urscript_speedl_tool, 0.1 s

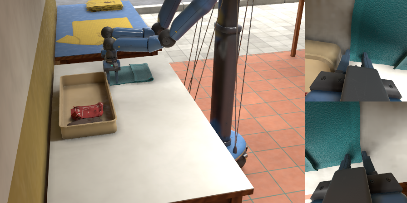R -286 894 2160, 0 100 0, -98 0 -18, 35. L -250 893 1948, 0 100 0, 98 0 18, 35. Base. Camera 909, -1 47 88, 100 2 0

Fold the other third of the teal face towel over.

speedl(in_tool([-0.002, -0.004, 0.000, 0.00, 0.00, 0.00]), a=5) # right
rq_move(186) # right
speedl(in_tool([0.001, -0.004, 0.004, 0.01, 0.00, -0.05]), a=5) # left
rq_move(187) # left
set_base([0.000, 0.000, 0.00])
